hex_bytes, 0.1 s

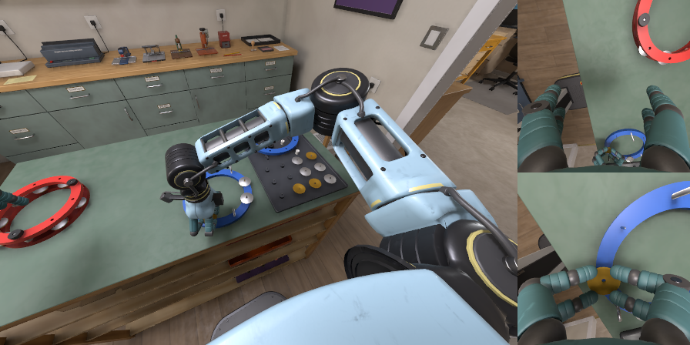R -138 461 222, 0 100 0, 1 0 100, 13, tips 19 -15 109, 19 15 108, -19 15 108, -19 -15 108. L -476 297 114, 0 100 0, -24 0 97, 112, tips 19 66 131, 19 -66 131, -19 -66 131, -19 66 131. Base. Head -26 49. Camera 496, 0 76 65, 100 0 0

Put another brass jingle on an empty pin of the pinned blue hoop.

8027FD81A800800800FFF800800800800800800800800800800800800800800800800800800000800800800800800800800800800800800800800800800800800
